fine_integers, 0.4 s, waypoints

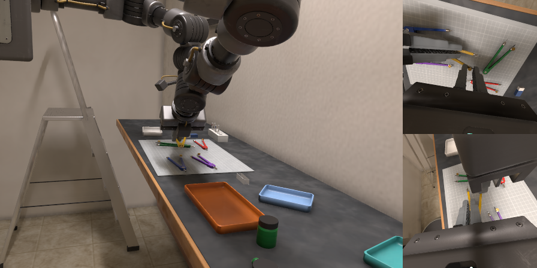R 487 -7 60, 21 72 -67, 96 -27 0, 5. L 531 24 66, 0 0 -100, 22 97 0, 14. Base. Camera 105 -786 257, 50 84 -21, 87 -50 6
48729,-746,6009,-19893,-15039,-8916,464,53102,2371,6619,-3519,-31204,46,1374,0,0,0

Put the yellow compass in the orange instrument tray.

48727,-759,6025,-19893,-15041,-8920,0,53060,2259,6511,-3525,-31204,41,0,-1,0,-5
